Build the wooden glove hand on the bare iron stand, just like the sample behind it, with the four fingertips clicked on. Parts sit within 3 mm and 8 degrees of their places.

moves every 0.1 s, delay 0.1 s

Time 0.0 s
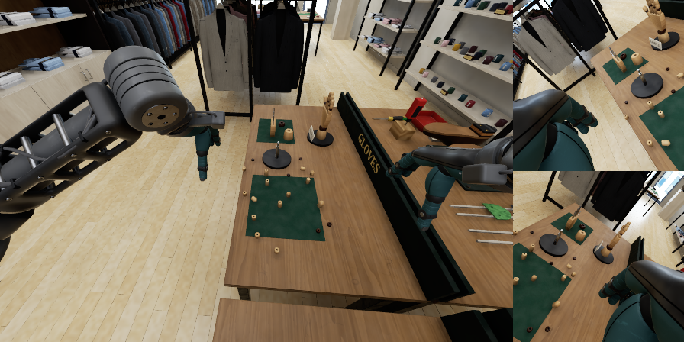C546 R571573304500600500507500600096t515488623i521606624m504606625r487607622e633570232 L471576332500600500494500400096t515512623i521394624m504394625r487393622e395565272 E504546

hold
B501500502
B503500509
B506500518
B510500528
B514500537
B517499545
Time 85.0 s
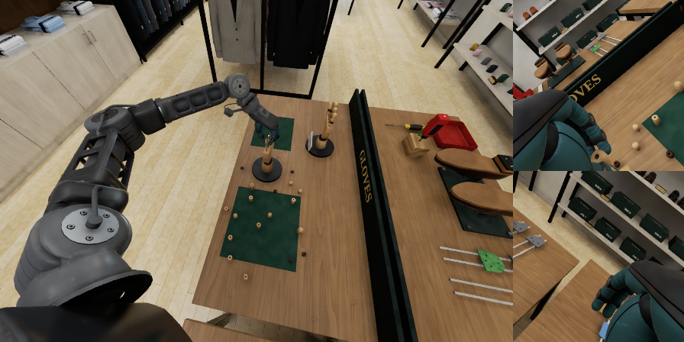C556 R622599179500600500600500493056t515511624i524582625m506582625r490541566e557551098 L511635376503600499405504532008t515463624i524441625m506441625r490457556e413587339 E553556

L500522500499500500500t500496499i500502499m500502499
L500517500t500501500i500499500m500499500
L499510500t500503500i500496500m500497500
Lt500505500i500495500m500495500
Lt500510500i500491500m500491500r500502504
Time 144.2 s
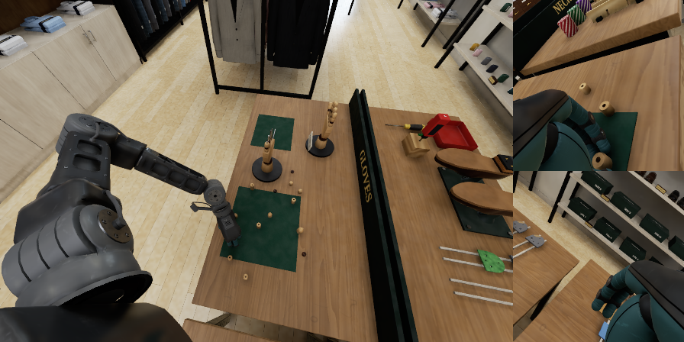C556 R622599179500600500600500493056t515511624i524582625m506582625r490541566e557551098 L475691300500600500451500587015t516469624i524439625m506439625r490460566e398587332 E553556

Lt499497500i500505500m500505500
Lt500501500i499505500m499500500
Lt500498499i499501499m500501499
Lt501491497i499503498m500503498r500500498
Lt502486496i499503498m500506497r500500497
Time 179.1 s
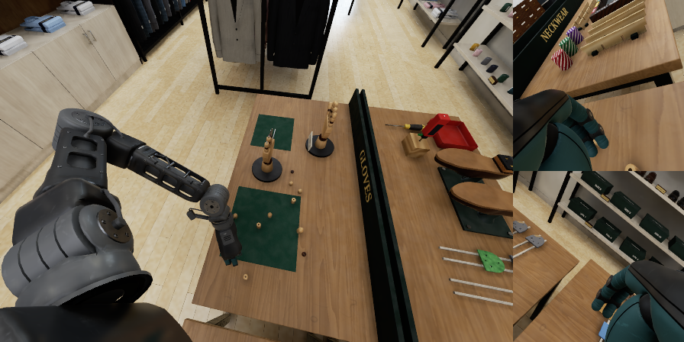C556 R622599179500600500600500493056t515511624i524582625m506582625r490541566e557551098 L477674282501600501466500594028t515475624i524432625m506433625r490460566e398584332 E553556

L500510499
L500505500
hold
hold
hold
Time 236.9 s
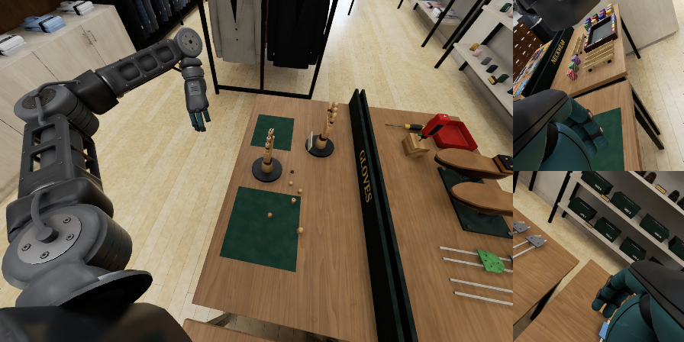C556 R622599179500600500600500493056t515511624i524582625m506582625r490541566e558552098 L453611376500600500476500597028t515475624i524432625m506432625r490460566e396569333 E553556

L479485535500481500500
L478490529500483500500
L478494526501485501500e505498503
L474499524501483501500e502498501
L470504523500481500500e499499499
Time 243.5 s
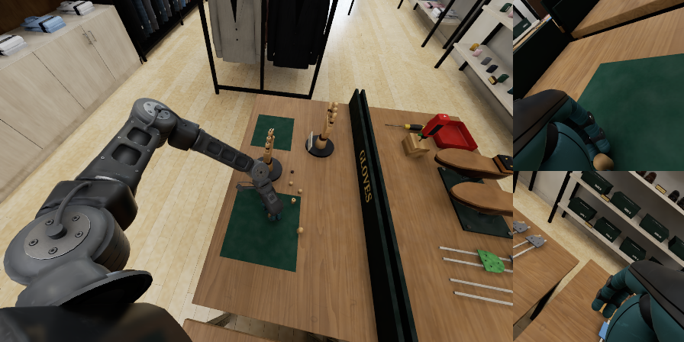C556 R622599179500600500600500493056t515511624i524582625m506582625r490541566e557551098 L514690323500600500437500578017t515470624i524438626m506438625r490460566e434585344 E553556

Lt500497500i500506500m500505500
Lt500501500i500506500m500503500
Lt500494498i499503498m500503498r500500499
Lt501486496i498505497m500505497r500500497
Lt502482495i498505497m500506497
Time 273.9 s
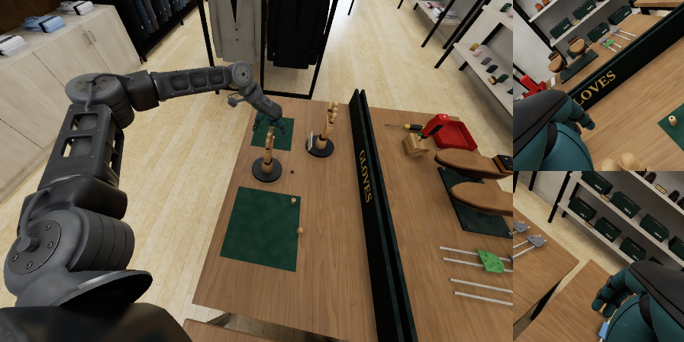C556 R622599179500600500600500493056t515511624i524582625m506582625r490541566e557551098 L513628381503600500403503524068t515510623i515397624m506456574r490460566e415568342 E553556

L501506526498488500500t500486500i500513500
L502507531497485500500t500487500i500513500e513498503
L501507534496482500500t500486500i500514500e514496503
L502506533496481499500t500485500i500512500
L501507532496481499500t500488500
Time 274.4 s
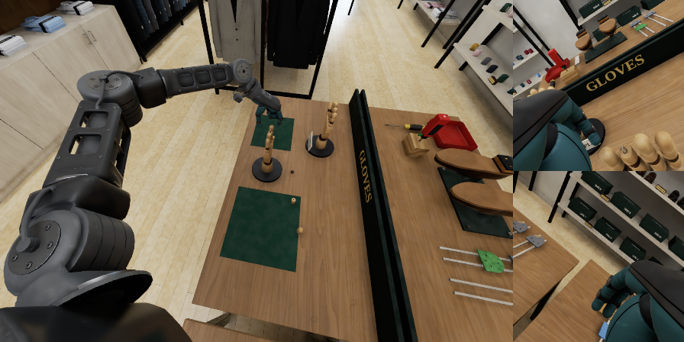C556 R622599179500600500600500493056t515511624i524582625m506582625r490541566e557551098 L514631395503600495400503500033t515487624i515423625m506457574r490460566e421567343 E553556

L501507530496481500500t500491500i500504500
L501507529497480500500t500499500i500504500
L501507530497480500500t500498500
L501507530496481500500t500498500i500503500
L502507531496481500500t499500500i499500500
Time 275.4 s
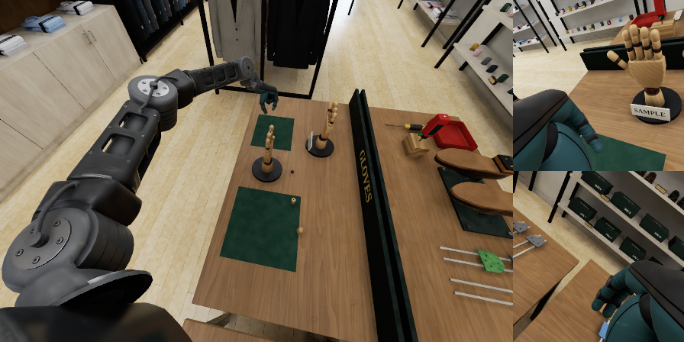C556 R623599179500600500600500493056t515511624i524582625m506582625r490541566e557551098 L515638426510598486420500440013t515473624i516434625m506457574r490460566e442571346 E553556

L500502507500497500500m500500501
hold
hold
hold
L497500501
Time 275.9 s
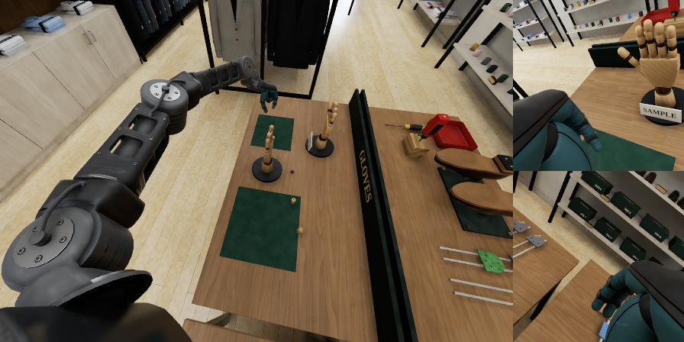C556 R622599179500600500600500493056t515511624i524582625m506582625r490541566e557551098 L515639428511598486423500437017t515475625i515431626m506457575r490460566e447574345 E553556

L494500501 B500500498
L491500502500499500500 B500500495
L489500502500498500500 B500500492
L486500502500498500500 B500500490
L482500503500498500500 B500500488
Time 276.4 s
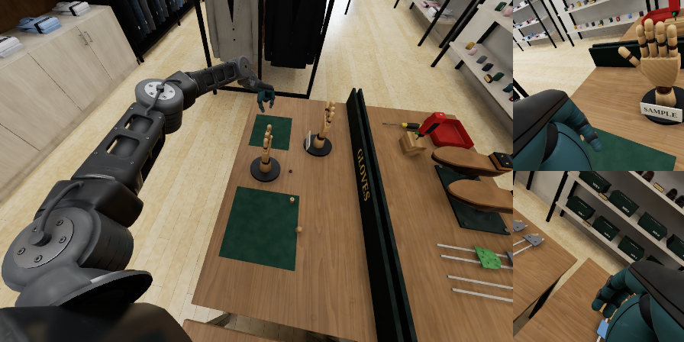C556 R622597184500600500600500493056t515511624i524582625m506582625r490541566e558549103 L510637433511598486424500435017t515475625i515431626m506457575r490460566e443571349 E553556

L478500504500497500500e483493500 B500500486
L475500505500496500500 B500500484
L473500505500496500500 B500500483
L470500504500496500500 B500500481
L467500504500496500500 B500500479
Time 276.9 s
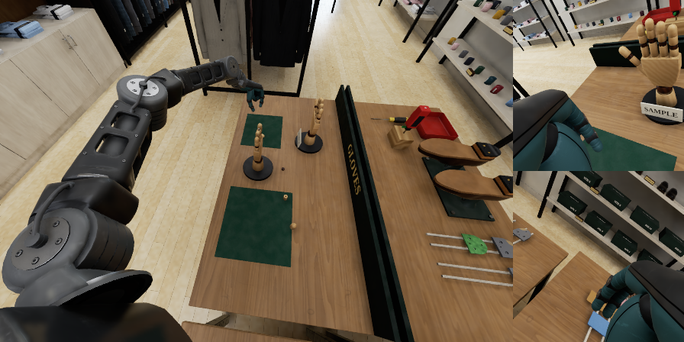C556 R617599180500600501600500492056t515511624i524582625m506582625r490541566e552550100 L495639433512598487427500432017t515475625i515431626m506457575r490460566e430571347 E553556

L465500504500496500500 B500500478
L464500503500496500500 B500500477
L462499503500495500500 B500500476
L461500502500495500500 B500500475
L461500502500495500500 B500500475
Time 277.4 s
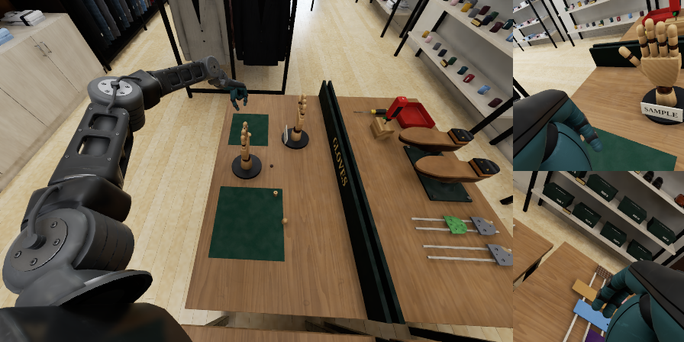C556 R615604180500600501600500492056t515511624i524582625m506582625r490541566e550555100 L475644434513598488433500426017t515475625i515431626m506457575r490460566e414575345 E553556

L461500501500495500500 B500500475
L460500500500495500500 B500500474
L460500499500495500500 B500500475
L461500499500495500500 B500500475
L463500498500495500500 B500500476
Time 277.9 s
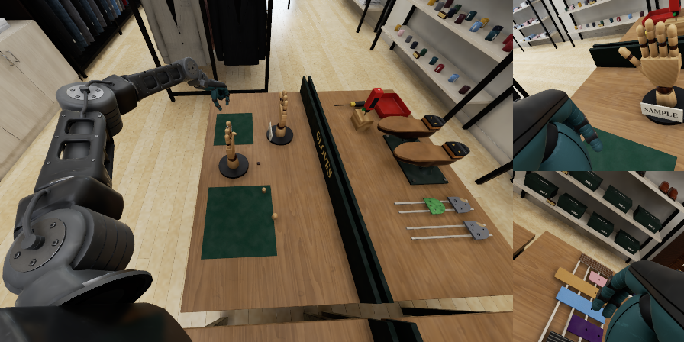C556 R619601176500600501600500491056t515511624i524582625m506582625r490541566e553552097 L463640433514598489439500421017t515475625i515431626m506457575r490460566e407572340 E553556

L465500498500496500500 B500500477
L466500497500496500500 B500500479
L468501497500496501500 B500500480
L470501497500496501500 B500500481
L474500497500497500500 B500500482
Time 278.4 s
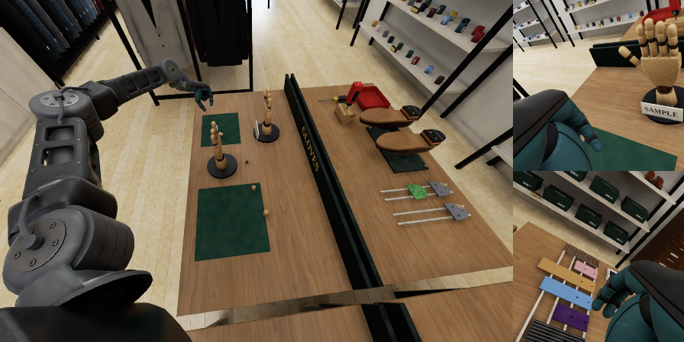C556 R618597182500600501600500492056t515511624i524582625m506582625r490541566e553549102 L440637436514599491446500416017t515475625i515431626m506457575r490460566e393570337 E553556

L477500497500497500500 B500500484
L480500497500497500500 B500500487
L483500497 B500500489
L486500498500498500500e494504495 B500500491
L490500499e496505496 B500500493
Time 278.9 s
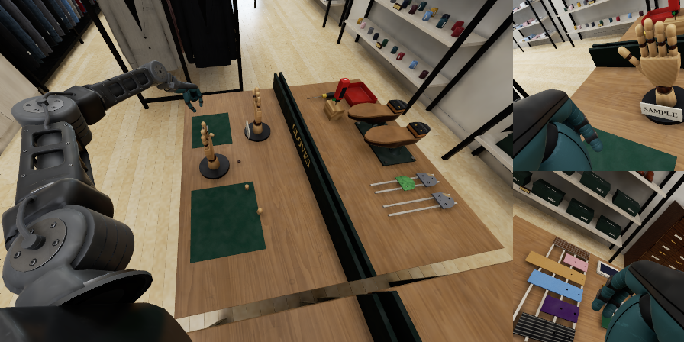C557 R623601177500600501600500492056t515511624i524582625m506582625r490541566e558552096 L434640428515599492450500413017t515475625i515431626m506457575r490460566e392574328 E553556

L494500499 B500500496
hold
hold
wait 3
R500503500e500503500 L500503500e500503500
R500509500e500509500 L500509500e500509500
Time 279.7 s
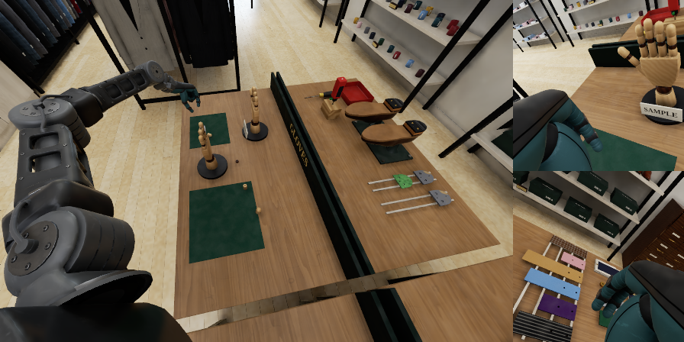C557 R623601177500600500600500493056t515511624i524582625m506582625r490541566e558552096 L431640428515599492451500413017t515475625i515431626m506457575r490460566e391575327 E553556

R500516500e500517500 L500517500e500517500
R500522500e500522500 L500523500e500522500
R500527500e500523500 L500527500e501524501
R500529500e500522500 L500528500e501523501
R500526500e500522500 L500525500e501522500
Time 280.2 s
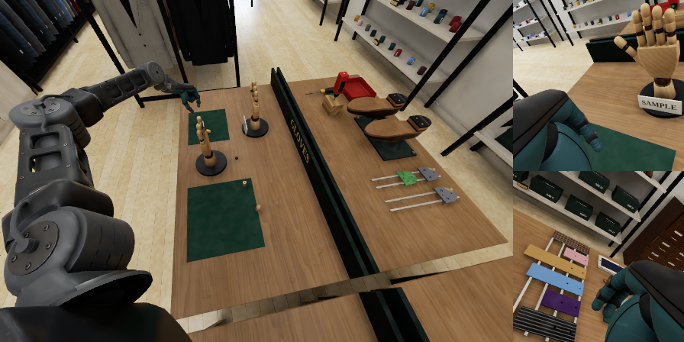C557 R621602179500600500600500493056t515511624i524582625m506582625r490541566e556552098 L429641429515599492451500413017t515475625i515431626m506457575r490460566e389575328 E553556

R500522500e500522500 L500523500e500521500
R500521500e500522500 L500521500e500522500
R500521500e500522500 L500521500e500522500
R500521500e500522500 L500520500e500522500
R500521500e500522500 L500521500e500522500
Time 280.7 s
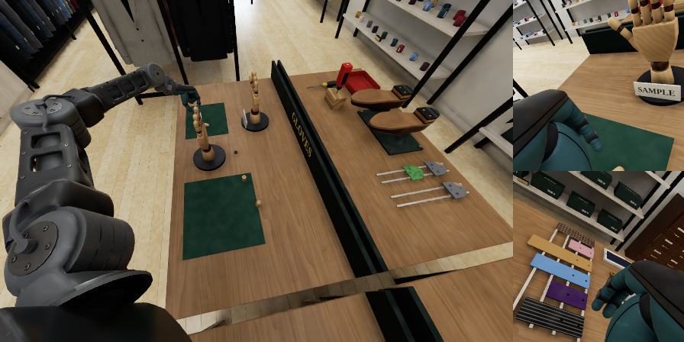C557 R621605182500600500600500493056t515511624i524582625m506582625r490541566e557554101 L428644432515599492452500412017t515475625i515431626m506457575r490460566e389577331 E553556

R500521500e500522500 L500521500e500522500
R500521500e500522500 L500521500e500522500
R500520500e500522500 L500521500e500522500
R500517500e499522500 L500518500e499522499
R500511500e499517500 L500512500e499517499
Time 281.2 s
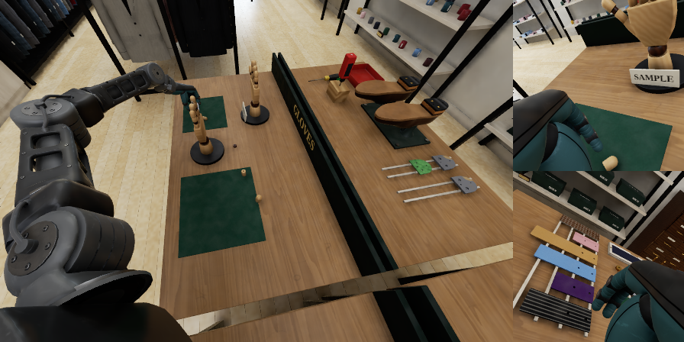C556 R620603178500600500600500493056t515511624i524582625m506582625r490541566e555553097 L428643429515599492451500413017t515475625i515431626m506457575r490460566e388576328 E553556

Re500509500
R500501500
hold
hold
hold
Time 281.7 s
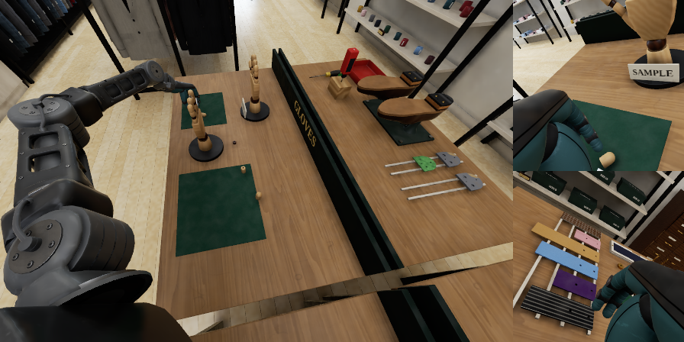C556 R621600181500600500600500492056t515511624i524582625m506582625r490541566e555552100 L431640433515599492451500413017t515475625i515431626m506457575r490460566e390575332 E553556

L499500509499497499500
L499500518499494497500
L501503525498491495500
L501508526498489495500
L502513518498490496500
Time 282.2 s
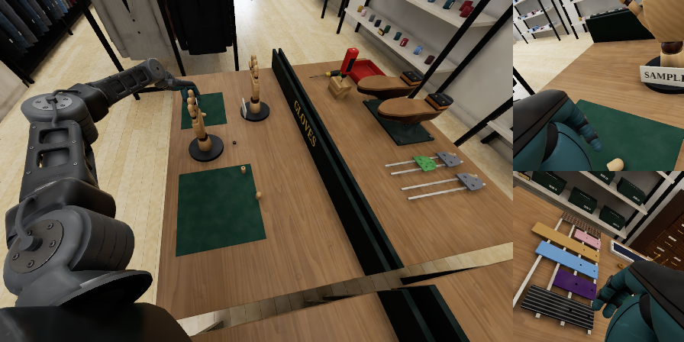C556 R621601181500600500600500492056t515511624i524582625m506582625r490541566e555552100 L430640439519598491457500410017t515475625i515431626m506457575r490460566e396574336 E553556

L502516509499493497500
L501512502499496499500
hold
R500500500
L500500501
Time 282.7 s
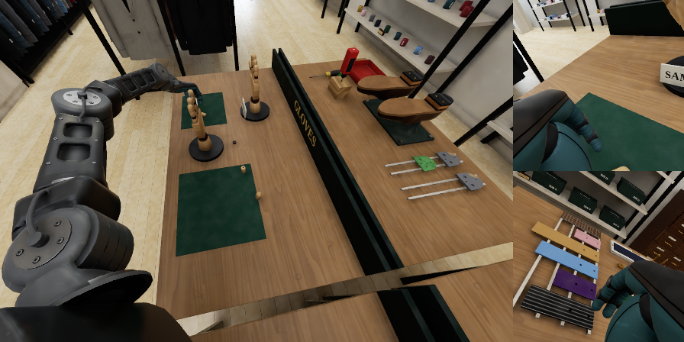C556 R621601181500600500600500492056t515511624i524582625m506582625r490541566e555552100 L431646443524597491468499405017t515475625i515431626m506457575r490460566e403575340 E553556

hold
hold
L502510499500501500500
L504520498
L506525497501501499500
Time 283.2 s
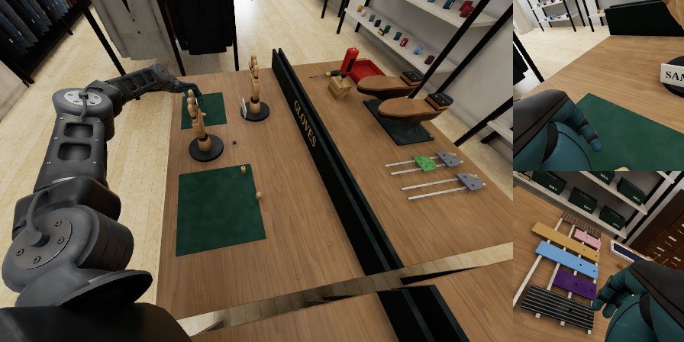C556 R621601181500600500600500492056t515511624i524582625m506582625r490541566e555552100 L431647444524597491467500406017t515475625i515431626m506457575r490460566e404575340 E553556

L506524498501501499500t500493500i500506500
L505519499
L503513499t500493499i500507499
L502506500t500494499i500507499
L500503500t500495500i500506500
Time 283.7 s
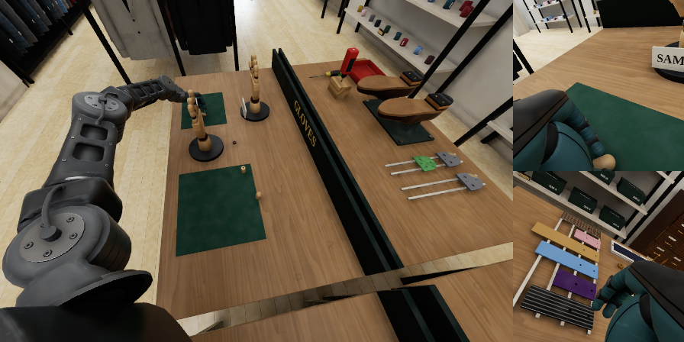C556 R621601181500600500600500492056t515511624i524582625m506582625r490541566e555552100 L434657443525597491466500406007t515469625i516437626m506457575r490460566e408579342 E553556

Lt500499500i500502500
Lt500494498i501505498m500500498r500500499
Lt501490496i502509496m500500497r500500497
Lt501488496i502510496m500500497
Li501510497m500500497r500500497
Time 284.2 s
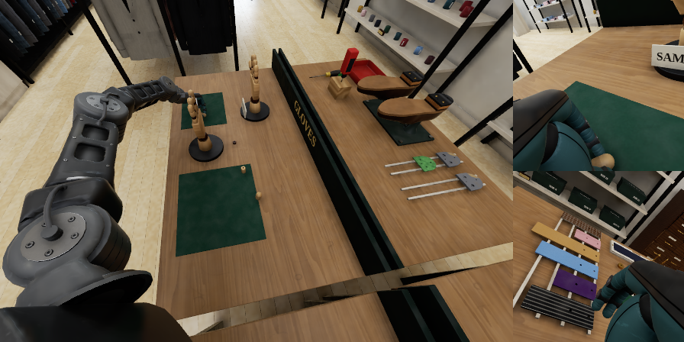C556 R621601181500600500600500492056t515511624i524582625m506582625r490541566e555552100 L434658443525597492466500406005t515467624i516440625m506456573r490460565e408579342 E553556

Lm500500497r500500497
Lm500500497
Lm500500497r500500497
hold
Lm500500497r500499497
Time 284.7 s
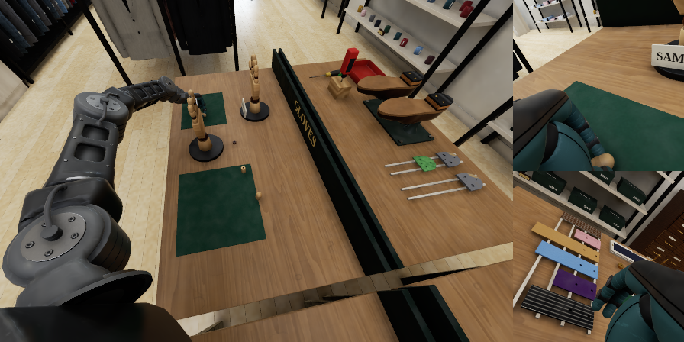C556 R621601181500600500600500492056t515511624i524582625m506582625r490541566e555552100 L434658443525597492466500406004t516467624i516440625m506456568r490460560e408579342 E553556

hold
R500496500e500496500 L500496500m500500497r500499498e499498499
R500490500e500490500 L500489500e499491499
R500482500e500483500 L499482500m500499497r500499499e499483499
R500476500e500480500 L500476500e498478499
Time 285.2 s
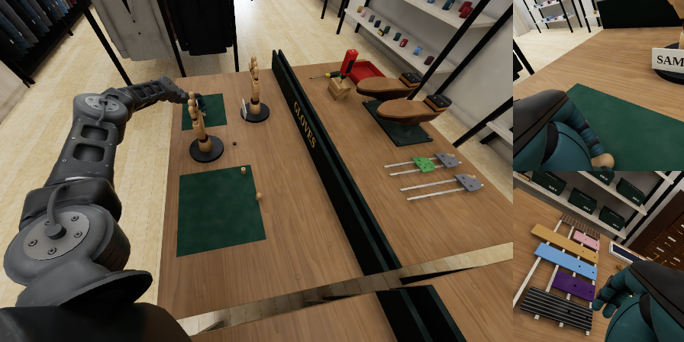C556 R624602179500600500600500493056t515511624i524582625m506582625r490541566e559555098 L436659440525597492466500406004t515467624i516440625m506456564r490458557e410582339 E553556

R500473500e500478500 L500474500e497476499
R500476500e500479500 L501476500e499477500
R500479500e500480500 L501479499e500479500
R500480500e500479500 L501480499e500480500
R500478500e500478500 L500478500e500478500
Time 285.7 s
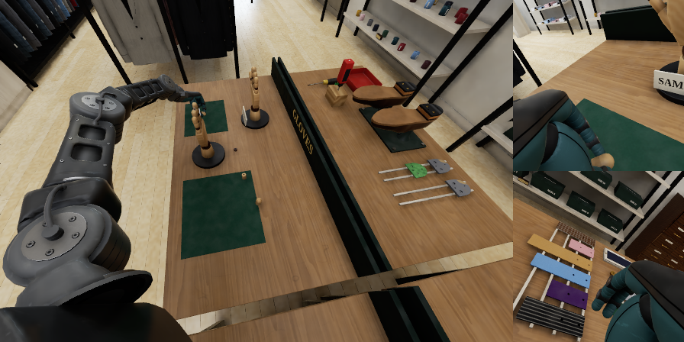C556 R618594179500600501600500492056t515511624i524582625m506582625r490541566e553549098 L431651441525597492466501406005t515467624i516440625m506455563r490458556e404575339 E553556

R500479500e500478500 L500478500e501479500
R500478500e500477500 L500477500e501478500
R500477500e500476500 L500478500e501477500
R500478500e500476500 L500478500e502477501
R500483500e500476500 L500483500e504480501
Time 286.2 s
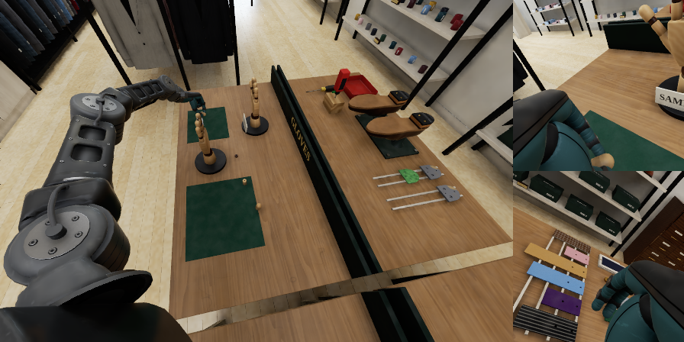C557 R619598175500600500600500493056t515511624i524582625m506582625r490541566e554552094 L431655436525597492466500406005t515467624i516440625m506455563r490458556e405579334 E553556

R500491500e500484500 L500490500e502487501
hold
R500500500
hold
hold
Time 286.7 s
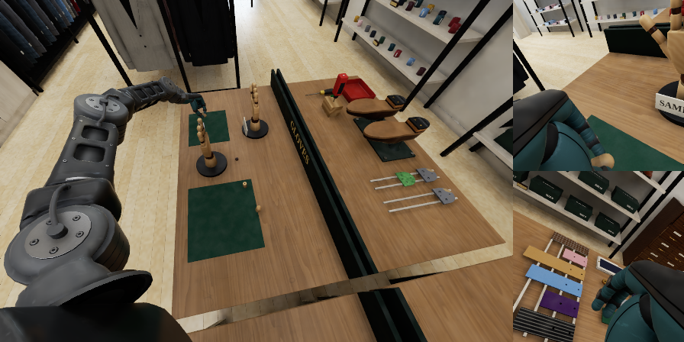C557 R619599177500600500600500492056t515511624i524582625m506582625r490541566e554551097 L433657439525597491466500406005t515467624i516440625m506455563r490458556e407578339 E553556

hold
L509494494500504500500
L519487487500508500500
L529482480500514500500
L534480474500517500500
L536481470500520500500
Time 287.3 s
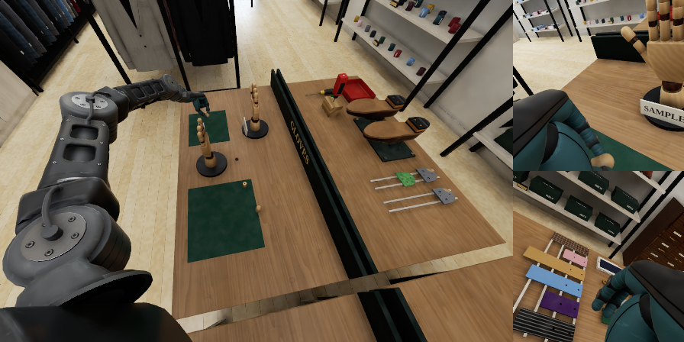C557 R619599177500600500600500492056t515511624i524582625m506582625r490541566e554551097 L440652435523597489456501410005t515467624i516440625m506455563r490458556e402575337 E553556

L534483468500521500500
L531486468500521500500
L529487468499521500500
L527491468499521500500
L525493468500521500500
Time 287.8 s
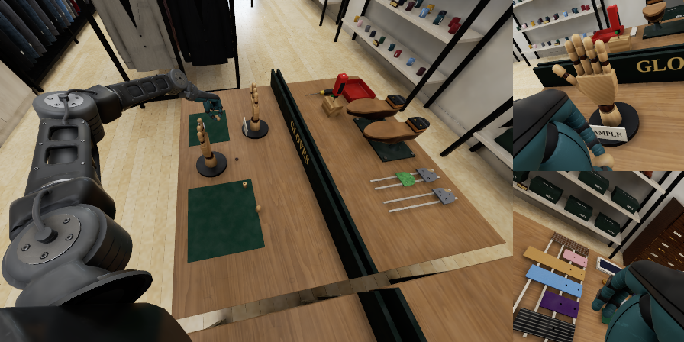C557 R619599177500600500600500492056t515511624i524582625m506582625r490541566e554551097 L457644418518597482427500431005t515467624i516440625m506455563r490458556e396573334 E553556

L523495467500521500500
L521497467499521500500
L520499467499521500500
L519500467500521500500
L517502466500521500500
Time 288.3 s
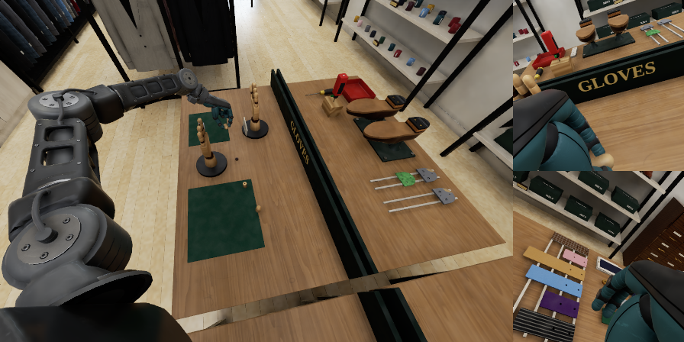C557 R620599177500600500600500492056t515511624i524582625m506582625r490541566e554551097 L468642402510597476407500463005t515467624i516440625m506455563r490458556e396572333 E553556

L515504466500521500500
L514505466499521500500
L513506466499520500500
L511508466500520500500
L509509465500521500500
